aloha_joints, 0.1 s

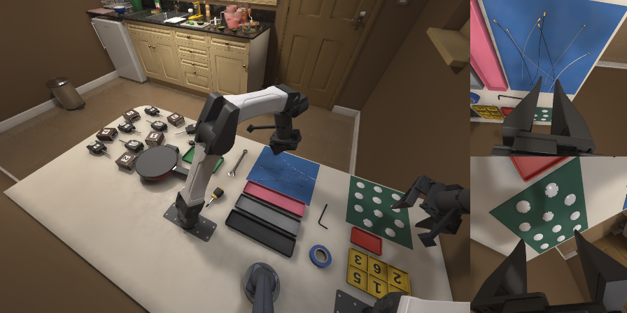R joints -13 -6 111 56 76 3, 344 -322 118, 36 16 -92, 20 95 25, 75. L joints 26 27 72 72 76 -68, 429 116 108, 2 -29 -96, 100 -8 4, 21. Camera -90 36 641, 59 30 -75, 46 -89 0
[0.456, 0.476, 1.258, 1.259, 1.320, -1.180, 0.28, -0.233, -0.097, 1.938, 0.975, 1.326, 0.061, 1.00]

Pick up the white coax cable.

[0.470, 0.621, 1.147, 1.264, 1.340, -1.414, 0.28, -0.233, -0.097, 1.938, 0.975, 1.326, 0.061, 1.00]
